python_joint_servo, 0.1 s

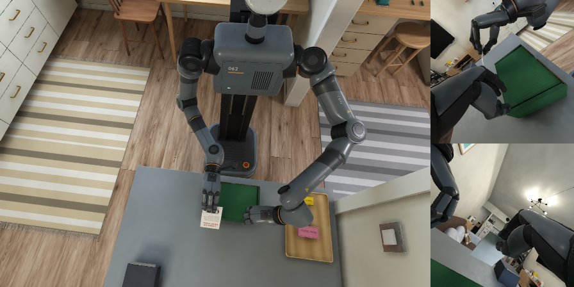R joints -3 13 -28 105 -75 -33 82, 598 -114 185, 82 -5 -57, 57 -3 82, 0, tips 17 38 122, 24 50 125, 6 51 124, -13 49 120. L joints 58 44 -55 86 97 -64 -47, 602 61 127, 1 -1 -100, -3 100 -1, 27, tips 16 -25 123, 25 -69 125, 6 -69 124, -15 -70 121. Torso joints 715. Base. Camera 724 -106 1073, -41 -1 -91, -6 100 1
right.servo_j([-0.048, 0.225, -0.492, 1.828, -1.304, -0.576, 1.432])
right.gripper.move(0.000)
right.move_thumb(0.017, 0.038, 0.122)
right.move_index(0.024, 0.050, 0.125)
right.move_middle(0.006, 0.051, 0.124)
right.move_ring(-0.013, 0.049, 0.120)
left.servo_j([1.010, 0.776, -0.967, 1.502, 1.698, -1.115, -0.812])
left.gripper.move(0.027)
left.move_thumb(0.016, -0.025, 0.123)
left.move_index(0.025, -0.069, 0.125)
left.move_middle(0.006, -0.069, 0.124)
left.move_ring(-0.015, -0.070, 0.121)
torso.move(0.715)
base.move(0.000, 0.000, 0.000)

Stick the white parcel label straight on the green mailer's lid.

right.servo_j([-0.077, 0.218, -0.620, 1.857, -1.381, -0.686, 1.461])
right.move_thumb(0.018, 0.044, 0.120)
right.move_index(0.024, 0.045, 0.123)
right.move_middle(0.006, 0.049, 0.123)
right.move_ring(-0.013, 0.048, 0.120)
left.servo_j([1.010, 0.777, -0.967, 1.503, 1.698, -1.115, -0.811])
left.gripper.move(0.028)
